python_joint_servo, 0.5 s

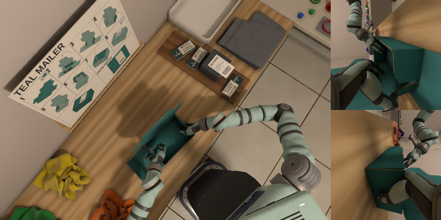R joints 40 51 -47 116 56 -43 -26, 498 -85 31, 64 9 -76, -2 99 10, 9, tips 13 29 105, 18 51 105, 4 50 105. L joints 49 57 -50 122 54 -52 -11, 505 103 71, 67 2 -75, -5 100 -1, 35, tips 13 -6 97, 13 -70 94, 5 -36 62. Torso joints 197. Base. Camera 429 102 1197, 16 -15 -98, -66 -75 0
right.servo_j([0.705, 0.886, -0.819, 2.021, 0.983, -0.752, -0.460])
right.gripper.move(0.009)
right.move_thumb(0.013, 0.029, 0.105)
right.move_index(0.018, 0.051, 0.105)
right.move_middle(0.004, 0.050, 0.105)
left.servo_j([0.848, 0.987, -0.879, 2.121, 0.934, -0.904, -0.194])
left.gripper.move(0.035)
left.move_thumb(0.013, -0.006, 0.097)
left.move_index(0.013, -0.070, 0.094)
left.move_middle(0.005, -0.036, 0.062)
torso.move(0.197)
base.move(0.000, 0.000, 0.000)

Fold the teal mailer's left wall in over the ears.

right.servo_j([0.684, 0.873, -0.820, 2.007, 0.943, -0.722, -0.489])
right.gripper.move(0.007)
right.move_thumb(0.014, 0.031, 0.104)
left.servo_j([1.035, 1.173, -0.914, 2.070, 1.568, -0.966, -0.289])
left.gripper.move(0.029)
left.move_thumb(0.013, -0.010, 0.090)
left.move_index(0.013, -0.067, 0.091)
left.move_middle(0.005, -0.036, 0.063)
